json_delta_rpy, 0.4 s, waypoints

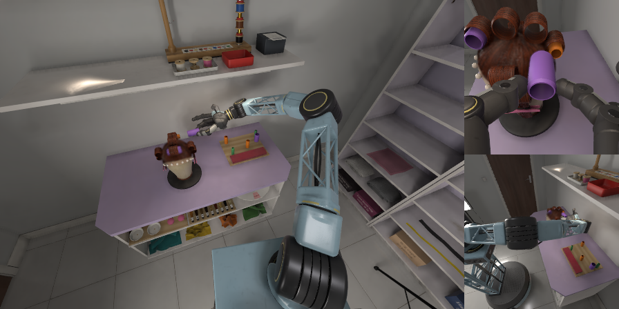R 812 258 282, -16 92 -35, 98 12 -13, 30, tips 0 -28 176, 30 95 176, 0 26 178, -30 98 175. Base. Camera 18 191 938, 66 -10 -74, -15 -99 0

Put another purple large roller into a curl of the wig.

{"arm": {"position": {"x": -17.3, "y": 47.3, "z": 3.0}, "rotation": {"roll": 5.1, "pitch": 2.0, "yaw": 0.5}, "grip": 0.10, "thumb": {"thumb_x": 0.0, "thumb_y": 11.6, "thumb_z": -3.5}, "index": {"index_x": 0.0, "index_y": -0.4, "index_z": 0.1}, "middle": {"middle_x": 0.0, "middle_y": -18.3, "middle_z": -6.4}, "ring": {"ring_x": 0.0, "ring_y": -0.4, "ring_z": 0.2}}, "base": {"forward": 0.1, "left": 0.0, "turn_left": 0.0}}
